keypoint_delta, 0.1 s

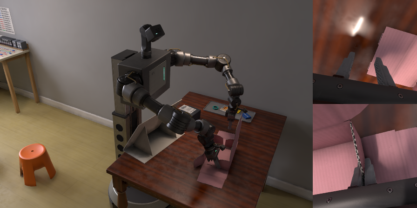R 380 1165 1299, 43 88 -19, -41 0 -91, 3. L 531 1135 1684, 0 100 2, -34 2 -94, 45. Base. Camera 1184, 0 50 87, 100 -1 0

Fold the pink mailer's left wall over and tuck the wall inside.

R501506499499502505496502497 L505505509496501506506500501 B500500500
